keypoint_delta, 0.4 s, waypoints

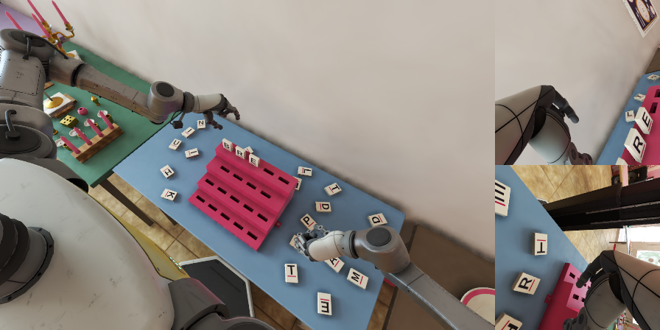R 177 701 200, -17 72 67, -87 22 -45, 36, tips 13 15 134, 16 87 136, 7 47 80, -11 44 71. L -78 577 566, 40 91 11, -87 42 -28, 35, tips 13 -15 134, 16 -86 136, 7 -47 80, -11 -43 71. Base. Camera 852, -1 83 55, 100 2 0

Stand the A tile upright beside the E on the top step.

R541492515537557421539555399t500499500i500500500m500500500r500500499 L499500501497502498505498500t500500500m500500499r500500499
